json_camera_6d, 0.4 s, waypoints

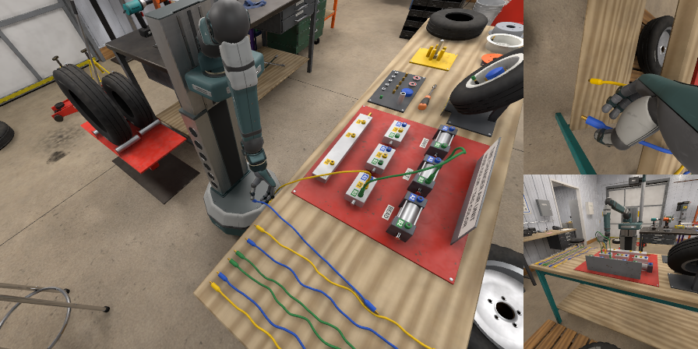R -15 95 926, -39 86 32, 90 28 34, 28, tips 15 26 124, 24 68 125, 6 68 125. Base. Camera 1570, -8 -62 -78
{"arm": {"position": [-0.015, 0.095, 0.926], "rotation": [-0.201, -0.414, 0.888, 0.898, 0.284, 0.336], "gripper": 0.028, "thumb": [0.015, 0.026, 0.124], "index": [0.024, 0.068, 0.125], "middle": [0.006, 0.068, 0.125]}, "base": [0.000, 0.000, 0.000]}

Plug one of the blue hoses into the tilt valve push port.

{"arm": {"position": [-0.014, 0.089, 0.923], "rotation": [-0.201, -0.414, 0.888, 0.898, 0.284, 0.336], "gripper": 0.027, "thumb": [0.015, 0.025, 0.124], "index": [0.024, 0.067, 0.125], "middle": [0.006, 0.068, 0.125]}, "base": [0.000, 0.000, 0.000]}
